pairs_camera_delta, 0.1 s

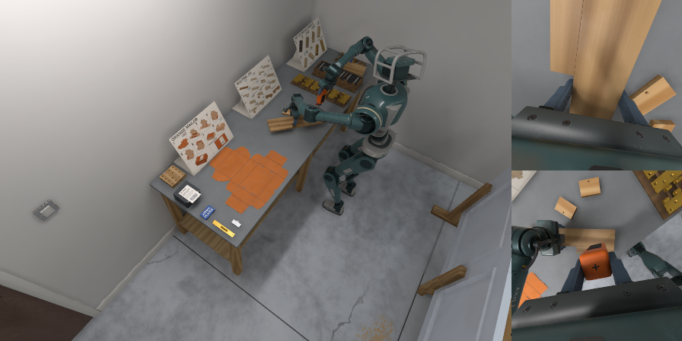R 448 -524 1957, -12 39 91, 89 -37 27, 42. L 274 -371 2157, -2 57 82, -23 -81 55, 76. Base. Camera 1614, 1 -57 -82

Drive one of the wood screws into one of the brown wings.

R: position x=-5 y=+6 z=+3 grip=-10 | L: position x=+1 y=+2 z=+1 rotation rx=+0.0 ry=+0.2 rz=-0.2 grip=-10 | base forward=+0 left=+0 turn_left=+0.0
